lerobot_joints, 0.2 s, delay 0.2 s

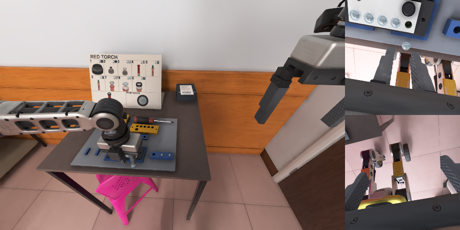R joints 129 57 -92 123 -55 103 -110, 300 -205 313, 0 0 -100, 0 -100 0, 110. L joints 82 52 -94 127 79 -85 74, 334 171 63, 0 0 -100, -4 -100 0, 25. Torso joints 379. Base. Camera 124 5 460, 75 5 -66, 6 -100 0
{"right_j1.pos": 128.9, "right_j2.pos": 56.9, "right_j3.pos": -92.1, "right_j4.pos": 123.0, "right_j5.pos": -54.9, "right_j6.pos": 103.3, "right_j7.pos": -110.0, "right_grip.pos": 100, "left_j1.pos": 81.9, "left_j2.pos": 51.7, "left_j3.pos": -94.4, "left_j4.pos": 127.4, "left_j5.pos": 79.3, "left_j6.pos": -84.7, "left_j7.pos": 74.1, "left_grip.pos": 23, "t1.pos": 378.7, "forward.pos": 0.0, "left.pos": 0.0, "turn_left.pos": 0.0}

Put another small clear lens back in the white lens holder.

{"right_j1.pos": 128.9, "right_j2.pos": 56.9, "right_j3.pos": -92.1, "right_j4.pos": 122.9, "right_j5.pos": -54.9, "right_j6.pos": 103.3, "right_j7.pos": -110.1, "right_grip.pos": 100, "left_j1.pos": 78.8, "left_j2.pos": 50.4, "left_j3.pos": -95.3, "left_j4.pos": 126.7, "left_j5.pos": 75.9, "left_j6.pos": -83.0, "left_j7.pos": 82.5, "left_grip.pos": 23, "t1.pos": 378.7, "forward.pos": -0.3, "left.pos": 0.0, "turn_left.pos": 0.0}
